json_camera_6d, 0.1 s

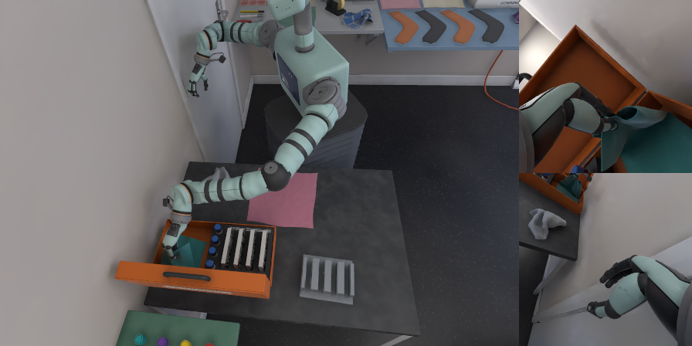R -245 -343 1253, 8 59 81, -67 64 -39, 36, tips 13 15 104, 18 63 105, 4 64 105. L -276 261 955, -3 83 56, 28 -53 80, 0, tips 12 -31 105, 18 -41 105, 2 -38 105. Base. Camera 1010, -8 -59 -80
{"right": {"position": [-0.245, -0.343, 1.253], "rotation": [0.742, 0.504, -0.443, -0.665, 0.635, -0.392], "gripper": 0.036, "thumb": [0.013, 0.015, 0.104], "index": [0.018, 0.063, 0.105], "middle": [0.004, 0.064, 0.105]}, "left": {"position": [-0.276, 0.261, 0.955], "rotation": [-0.959, -0.179, 0.221, 0.283, -0.533, 0.797], "gripper": 0.000, "thumb": [0.012, -0.031, 0.105], "index": [0.018, -0.041, 0.105], "middle": [0.002, -0.038, 0.105]}, "base": [0.000, 0.000, 0.000]}

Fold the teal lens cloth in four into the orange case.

{"right": {"position": [-0.245, -0.343, 1.253], "rotation": [0.742, 0.504, -0.442, -0.666, 0.634, -0.393], "gripper": 0.036, "thumb": [0.013, 0.015, 0.104], "index": [0.018, 0.063, 0.105], "middle": [0.004, 0.064, 0.105]}, "left": {"position": [-0.272, 0.252, 0.969], "rotation": [-0.951, -0.200, 0.235, 0.308, -0.558, 0.771], "gripper": 0.000, "thumb": [0.016, -0.056, 0.094], "index": [0.016, -0.026, 0.098], "middle": [0.004, -0.031, 0.102]}, "base": [0.000, 0.000, 0.000]}
